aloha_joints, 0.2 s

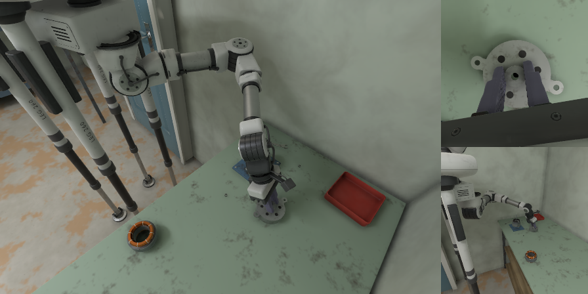R joints -49 93 102 115 115 66 -65, 771 -71 45, 42 -6 -91, -14 -99 0, 24. Torso joints 630. Base. Camera 751 -406 624, -29 61 -74, 90 44 1
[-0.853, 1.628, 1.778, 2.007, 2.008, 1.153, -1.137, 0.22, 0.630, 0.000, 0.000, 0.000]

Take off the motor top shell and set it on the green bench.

[-0.853, 1.628, 1.778, 2.007, 2.007, 1.154, -1.136, 0.58, 0.630, 0.000, 0.000, 0.000]
